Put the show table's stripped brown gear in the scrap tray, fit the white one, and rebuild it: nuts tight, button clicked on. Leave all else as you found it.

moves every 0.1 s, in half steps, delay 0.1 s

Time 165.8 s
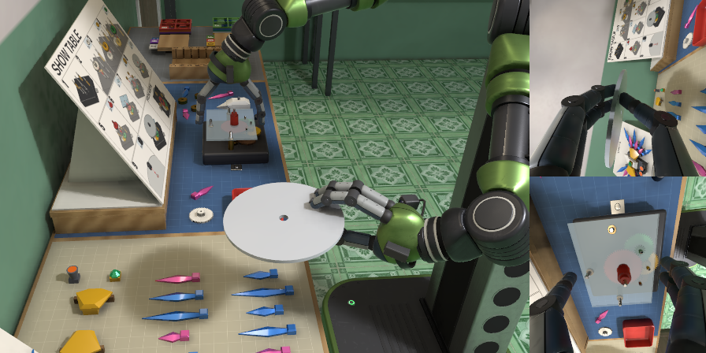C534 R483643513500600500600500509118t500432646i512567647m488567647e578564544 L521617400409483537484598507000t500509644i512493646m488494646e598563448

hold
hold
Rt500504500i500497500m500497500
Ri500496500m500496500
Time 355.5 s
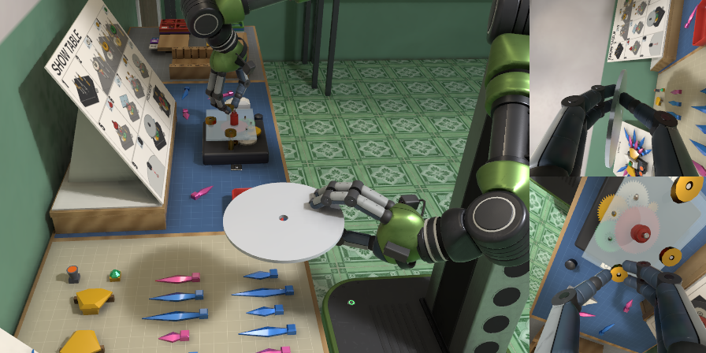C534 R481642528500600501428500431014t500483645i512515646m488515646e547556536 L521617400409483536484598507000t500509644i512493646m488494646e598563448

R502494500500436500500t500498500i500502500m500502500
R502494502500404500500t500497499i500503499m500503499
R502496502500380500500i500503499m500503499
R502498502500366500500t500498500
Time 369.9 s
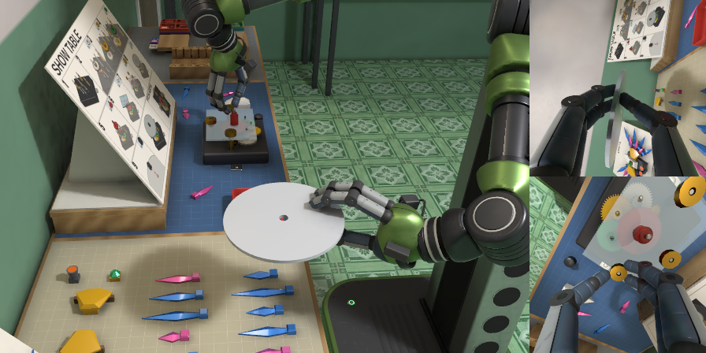C534 R481641528500600500438500422019t500481645i512517647m488516647e549557536 L521617400409483536484598507000t500509644i512493646m488494646e598563448

R502498502500366500500t500498500
R502498502502358500500i500502500m500503500
R502498502502356502500i500502501m500503501
R500498502502356502500t500499501i500502501m500503501
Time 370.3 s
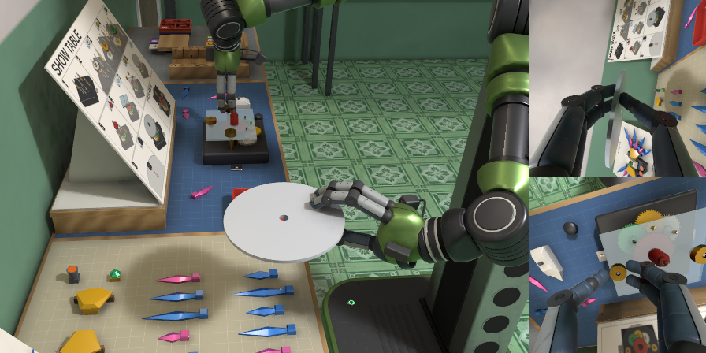C534 R481641528501600499506499400023t500479644i512520646m488519646e560560538 L522617400409483536484598507000t500509644i512493646m488494646e598563448

R500498500500356502500t500499501
R500500500500354502500i500501500
R500502500499360504500
R500502500499372504500
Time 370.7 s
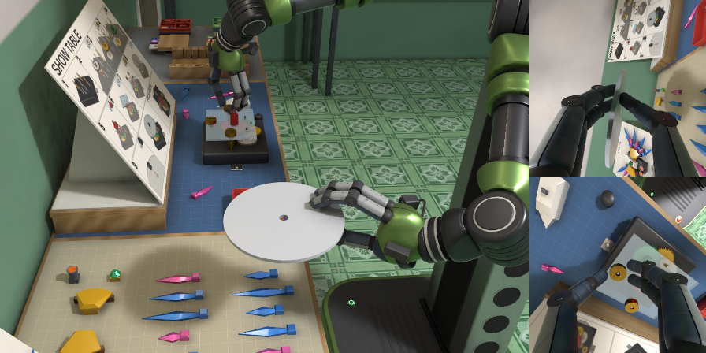C534 R481641527502600500578498437027t500477645i512521647m488521647e573563543 L521617400409483537484598507000t500509644i512493646m488494646e598563448

R498500500499396506500t500505500i500495500m500495500
R498498500497426505500
R500500502497462503500t500505500i500495500m500495500
R500498502498494502500t500499500i500495500m500495500
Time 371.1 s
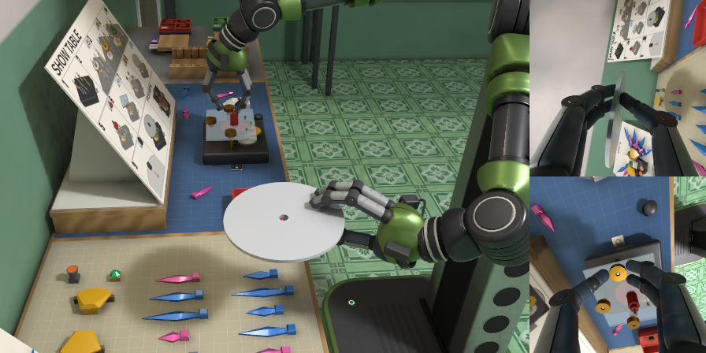C534 R481642527501600501600499497021t500480646i512519647m488518647e579564545 L521617400409483537484598507000t500509644i512493646m488494646e598563448

R504500501500528500500t500501500i500499500m500499500
R504500501500564500500t500509497i500493498m500493498
R502500500500596500500t500518493i500488495m500487495
R502500502500620500500t500524488i500483492m500483492
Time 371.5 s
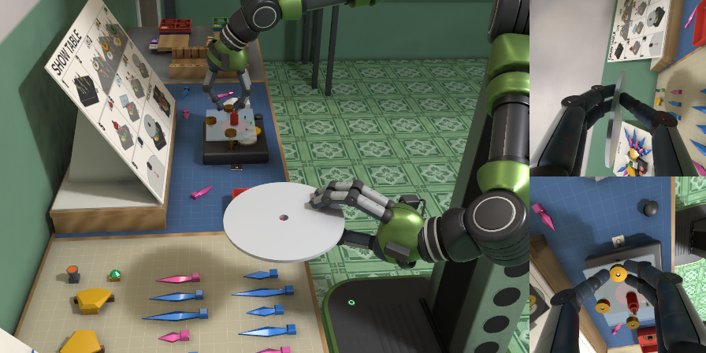C534 R481642527501600500599499488017t500481646i512516647m488516647e579564545 L521617400409483536484598507000t500509644i512493646m488494646e598563448

R503498503502636500500t500523489i500485493
R504498501504644501500t500523489i500484494m500484493
R504496501504646501500
R504496501504646501500
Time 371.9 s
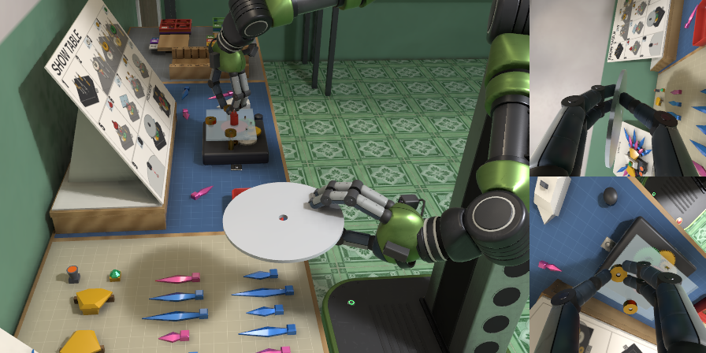C534 R481642527501600499574498433014t500483645i512514646m488514646e571563542 L521617400409483537484598507000t500509644i512493646m488494646e598563448

R504496501502646500500
R504496501502646498500
R504496501500640498500
R504496501501630496500
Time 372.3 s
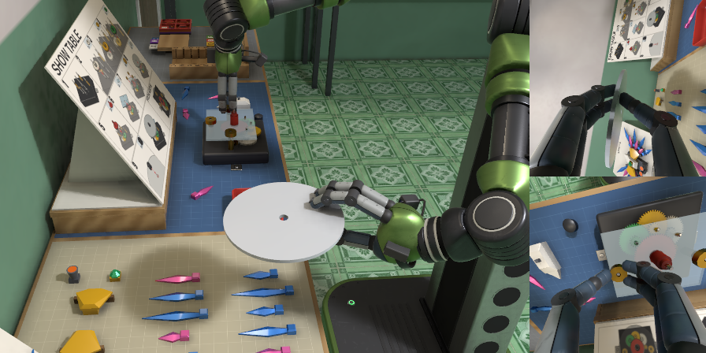C534 R481642528499600499489499401014t500483645i512514646m488514646e558560537 L521617400409483537484598507000t500509644i512493646m488494646e598563448

R504496501501606496500
R504496501501574496500
Rt500512496i500492497m500492497
R504494501500508500500t500499500i500499500m500499500
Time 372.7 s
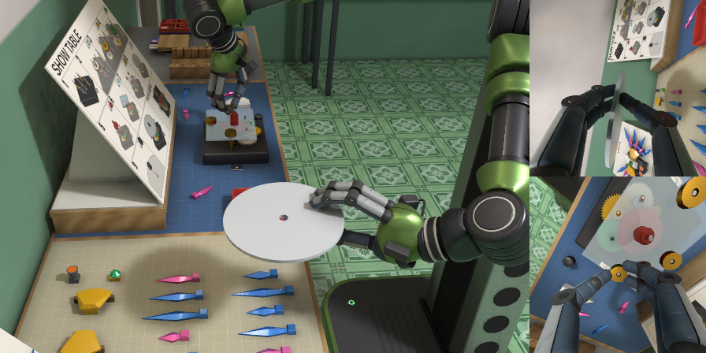C534 R481642528500600500432500427014t500483645i512515646m488514646e548556536 L521617400409483536484598507000t500509644i512493646m488494646e598563448

R504494501500472500500t500498500i500501500m500501500
R502494500500436500500t500497500i500502500m500502500
R502494502500404500500t500497499i500503499m500503499
R502496502500380500500t500497500
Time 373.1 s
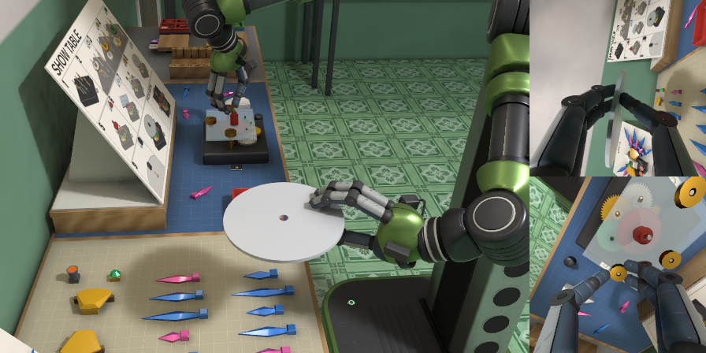C534 R481641528500600500434500425018t500481645i512517647m488516647e549557536 L521617400409483536484598507000t500509644i512493646m488494646e598563448

R502498502500366500500i500502500m500502500
R502500502502360500500i500503500m500503500
R500502502502362502500m500503501
R502502502502372502500i500502500
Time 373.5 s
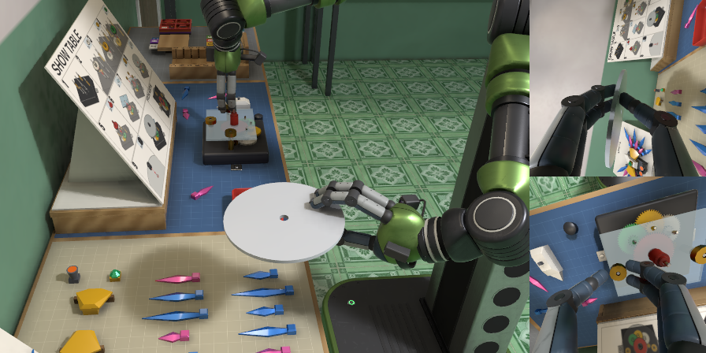C534 R481641528501600499506499400024t500478645i512520646m488519646e560560538 L522617400409483536484598507000t500509644i512493646m488494646e598563448

R500502500502394502500t500504501i500496501m500496501
R500500500502426502500i500496501m500495500
R500500500500456502500t500504500i500496500m500494500
R502500500500478502500t500505500i500494500m500494500
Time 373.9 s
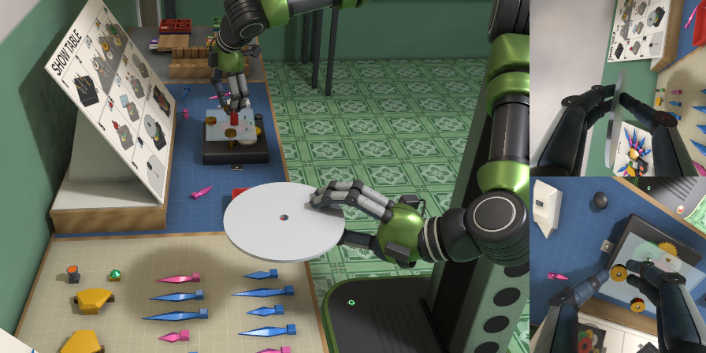C534 R481642528501600500561500421023t500479645i512520647m488519647e570563541 L522617400409483537484598507000t500509644i512493646m488494646e598563448

Rt500501500i500494500m500499500
Rt500504499i500497499m500496499
Rt500513494i500491495m500489495
Rt500521490i500485493m500483493
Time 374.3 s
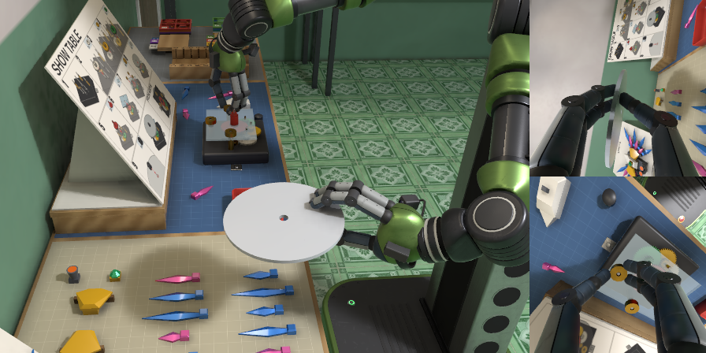C534 R481642528500600500572500430017t500482646i512516648m488516647e572563542 L521617400409483536484598507000t500509644i512493646m488494646e598563448

Rt500516493i500488495m500487495
hold
R502498500500504500500
R502498500500512500500
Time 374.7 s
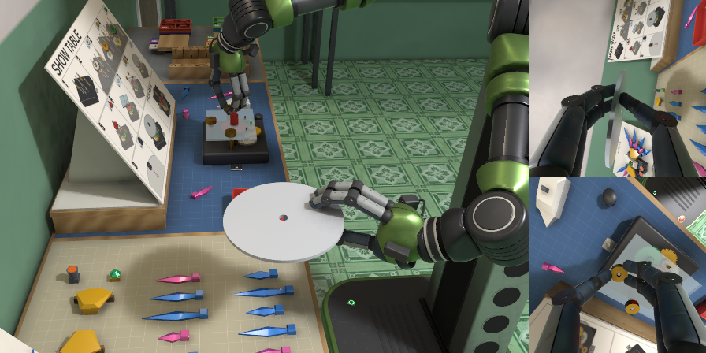C534 R480642528500600500571500430015t500484645i512516646m488515647e572563542 L521617400409483537484598507000t500509644i512493646m488494646e598563448

R502498500500528500500
R504498501500550500500
R504498501500576500500
R504498501500598500500
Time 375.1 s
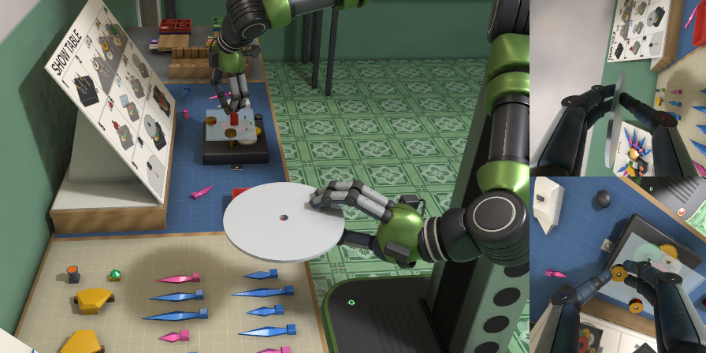C534 R481642528500600500561500421015t500483645i512515646m488515647e570563541 L521617400409483536484598507000t500509644i512493646m488494646e598563448

R504498501500612500500t500516493i500488495m500486494
R504498501500620500500t500517492i500487495m500485494
R504498501500616498500t500520491i500485494m500484493
R504496501502604498500m500483493
